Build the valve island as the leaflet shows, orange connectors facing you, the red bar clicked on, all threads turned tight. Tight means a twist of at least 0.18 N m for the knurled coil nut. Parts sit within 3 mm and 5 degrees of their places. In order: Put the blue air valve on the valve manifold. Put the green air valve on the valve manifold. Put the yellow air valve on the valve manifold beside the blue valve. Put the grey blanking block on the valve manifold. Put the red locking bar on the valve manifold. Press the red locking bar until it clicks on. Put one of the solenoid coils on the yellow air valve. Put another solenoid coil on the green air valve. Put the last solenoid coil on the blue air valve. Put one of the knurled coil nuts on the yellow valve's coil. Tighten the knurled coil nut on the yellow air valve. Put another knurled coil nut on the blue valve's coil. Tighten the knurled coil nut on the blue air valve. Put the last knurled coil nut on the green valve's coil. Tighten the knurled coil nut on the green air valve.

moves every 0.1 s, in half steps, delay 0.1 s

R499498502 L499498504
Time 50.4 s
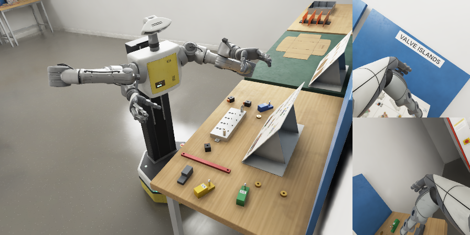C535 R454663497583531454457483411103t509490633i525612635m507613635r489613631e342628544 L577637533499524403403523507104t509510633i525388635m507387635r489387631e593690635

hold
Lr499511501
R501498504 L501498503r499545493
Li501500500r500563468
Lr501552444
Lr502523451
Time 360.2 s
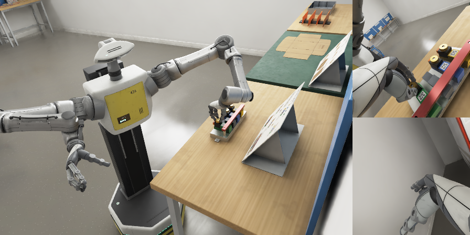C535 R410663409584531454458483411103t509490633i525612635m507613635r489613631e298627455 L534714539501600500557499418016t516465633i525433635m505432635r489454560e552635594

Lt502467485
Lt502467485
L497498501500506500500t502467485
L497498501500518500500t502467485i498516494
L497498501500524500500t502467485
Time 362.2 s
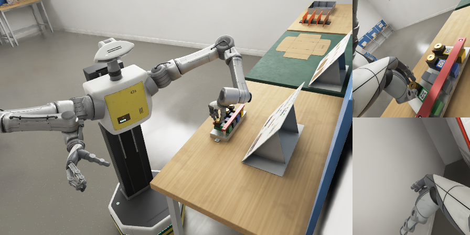C535 R410662410584531454458483411103t509490633i525612635m507613635r489613631e297627455 L534714539500600500547500412023t516468633i526430635m505429635r489453560e552635592

Lt499503500i500499500m501499500r500501506
Lr500501506
Lt500499500r500501505
Lr500501504
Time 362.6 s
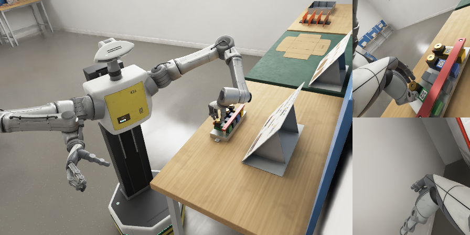C535 R410662410584531454458483411103t509490633i525612635m507613635r489613631e297627455 L534714539500600500547500412031t515473634i526426635m506425635r489455567e552635592

Lr500501502
hold
L499492502
L499474502
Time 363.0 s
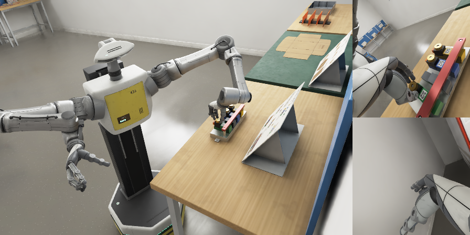C535 R410662410584531454458483411103t509490633i525612635m507613635r489613631e297627455 L534714539500600500547500412030t515472634i526426635m506426635r489456571e552635592

L497454509t499504500i500496500m500496500
L490432522t499507500i500492500m500493500
L483424543t498510500i500490500m500490500
L474432569t498511500i500489500m500489500
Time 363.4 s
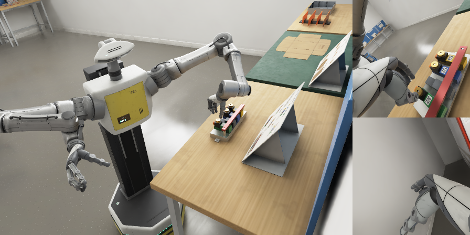C535 R410662409584531454458483411103t509490633i525612635m507613635r489613631e297627455 L533704542500600500547500412041t514477634i526420635m506420635r489456571e550632596

L468444588
L466450592
L469456583
L476466564
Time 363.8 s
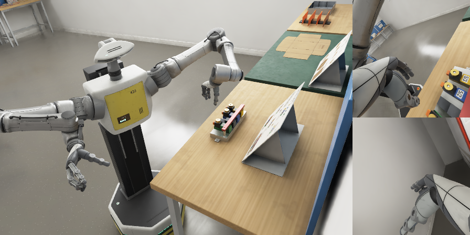C535 R410662410584531454458483411103t509490633i525612635m507613635r489613631e297627455 L526691561500600499547499412059t512487634i526412635m507411635r489456571e543631618

L484478541
L491490520
hold
hold
